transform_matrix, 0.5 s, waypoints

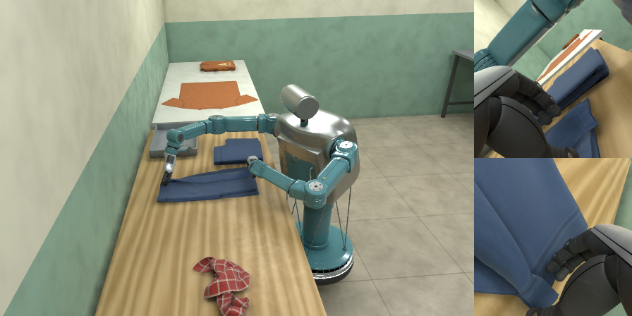R 749 -373 32, 19 -36 -91, 63 76 -17, 47, tips 15 16 124, 21 78 125, 4 78 125. L 392 -125 52, -23 -45 -86, 38 78 -50, 42, tips 15 -18 125, 21 -75 125, 4 -75 125. Base. Camera 1515 1158 1018, -55 -69 -46, -77 63 -2
right matrix: -0.753 0.631 0.189 0.749 0.543 0.757 -0.364 -0.373 -0.373 -0.171 -0.912 0.032; gripper: 0.047; thumb: 0.015 0.016 0.124; index: 0.021 0.078 0.125; middle: 0.004 0.078 0.125
left matrix: -0.898 0.375 -0.228 0.392 0.439 0.778 -0.449 -0.125 0.009 -0.504 -0.864 0.052; gripper: 0.042; thumb: 0.015 -0.018 0.125; index: 0.021 -0.075 0.125; middle: 0.004 -0.075 0.125
base: 0.000 0.000 0.000

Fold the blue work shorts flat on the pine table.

right matrix: -0.752 0.631 0.190 0.748 0.543 0.757 -0.364 -0.373 -0.373 -0.171 -0.912 0.033; thumb: 0.015 0.015 0.124
left matrix: -0.844 0.439 -0.308 0.371 0.536 0.694 -0.481 -0.146 0.003 -0.571 -0.821 0.038
